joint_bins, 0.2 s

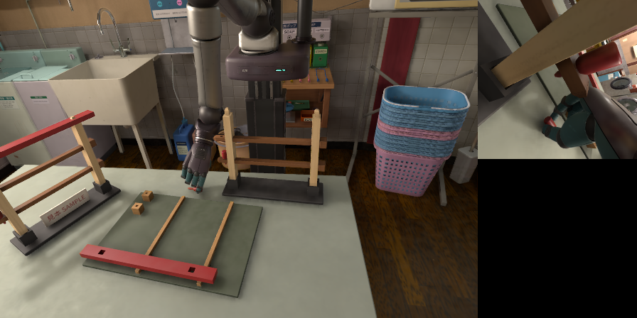R joints 12 69 -10 117 -9 -49 -20, 452 -148 19, 6 -34 -94, 99 16 0, 0, tips 25 33 125, 21 59 125, 5 36 72, -10 40 67, -21 39 59. Torso joints 823. Base. Camera 1118 176 590, -81 -22 -55, -21 97 -8

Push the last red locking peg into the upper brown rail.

128 128 128 128 128 128 128 0 126 128 128 129 128 128 128 128 128 128 128 128 128 128 128 128 128 128 128
